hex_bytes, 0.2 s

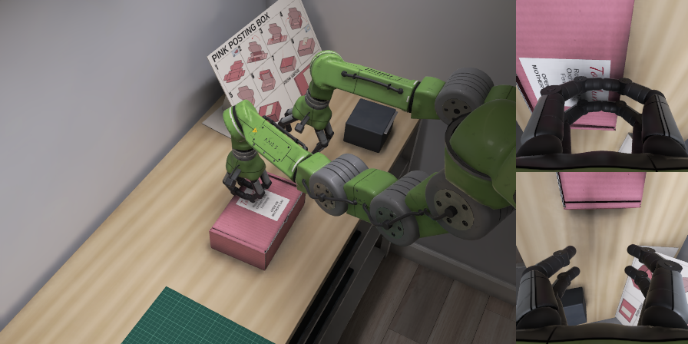R 107 1137 1144, -19 98 10, -87 -21 45, 73, tips 19 -45 146, 18 45 146, -18 45 146, -18 -45 146. L -31 1218 1034, 3 100 -1, -89 3 46, 0, tips 18 5 128, 18 -5 129, -18 -5 129, -18 5 129. Base. Camera 1287, 0 74 67, 100 0 0

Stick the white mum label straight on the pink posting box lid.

7FF80480480080080069B8008008008008008008008008008008008008187EE758800800800FF6800800800800800800800800800800800800800800800
